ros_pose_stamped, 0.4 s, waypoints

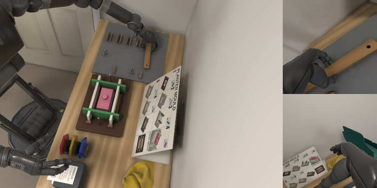R 534 -195 384, 30 82 -48, 94 -33 3, 96, tips 15 -12 123, 21 106 124, 4 106 125, -13 107 122, -28 104 102. L 501 637 25, 0 0 -100, -92 -39 0, 31, tips 15 -25 124, 23 -70 125, 7 -71 124, -9 -40 61, -21 -39 55. Base. Camera 807 -282 1151, -15 47 -87, 88 46 10
right_pose: {position: {x: 0.5338, y: -0.1946, z: 0.3844}, orientation: {x: -0.697, y: -0.506, z: -0.423, w: 0.284}}
right_gripper: {position: 0.0960}
right_thumb: {thumb_x: 0.0150, thumb_y: -0.0119, thumb_z: 0.1231}
right_index: {index_x: 0.0211, index_y: 0.1056, index_z: 0.1242}
right_middle: {middle_x: 0.0040, middle_y: 0.1062, middle_z: 0.1253}
right_ring: {ring_x: -0.0125, ring_y: 0.1067, ring_z: 0.1216}
right_little: {little_x: -0.0281, little_y: 0.1044, little_z: 0.1022}
left_pose: {position: {x: 0.5014, y: 0.6375, z: 0.0250}, orientation: {x: -0.834, y: 0.552, z: -0.001, w: 0.001}}
left_gripper: {position: 0.0306}
left_thumb: {thumb_x: 0.0150, thumb_y: -0.0250, thumb_z: 0.1237}
left_index: {index_x: 0.0232, index_y: -0.0704, index_z: 0.1254}
left_middle: {middle_x: 0.0066, middle_y: -0.0708, middle_z: 0.1245}
left_ring: {ring_x: -0.0095, ring_y: -0.0404, ring_z: 0.0610}
left_little: {little_x: -0.0209, little_y: -0.0395, little_z: 0.0548}
base: {forward: 0.0000, left: 0.0000, turn_left: 0.000}

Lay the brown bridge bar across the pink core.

right_pose: {position: {x: 0.5340, y: -0.1945, z: 0.3843}, orientation: {x: -0.697, y: -0.506, z: -0.423, w: 0.284}}
left_pose: {position: {x: 0.5013, y: 0.6359, z: 0.0382}, orientation: {x: -0.834, y: 0.552, z: -0.001, w: 0.001}}
left_gripper: {position: 0.0154}
left_thumb: {thumb_x: 0.0160, thumb_y: -0.0318, thumb_z: 0.1227}
left_index: {index_x: 0.0228, index_y: -0.0670, index_z: 0.1249}
left_middle: {middle_x: 0.0056, middle_y: -0.0673, middle_z: 0.1235}
left_ring: {ring_x: -0.0105, ring_y: -0.0404, ring_z: 0.0576}
left_little: {little_x: -0.0209, little_y: -0.0400, little_z: 0.0528}
base: {forward: 0.0000, left: -0.0001, turn_left: 0.000}
